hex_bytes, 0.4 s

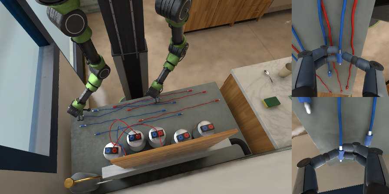R -561 1227 462, -17 98 -12, 13 -10 -99, 6, tips 0 -11 127, 12 12 130, -12 13 131. L 57 1232 611, 18 98 -7, -6 8 99, 7, tips 0 11 127, 12 -12 130, -12 -13 130. Base. Camera 1250, -3 89 46, 100 3 0

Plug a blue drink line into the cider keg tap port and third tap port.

9C5B4642E6B394357DFFF8008008008008008008008008007094B964A80C95A609FFF800800800800800800800800800800800800
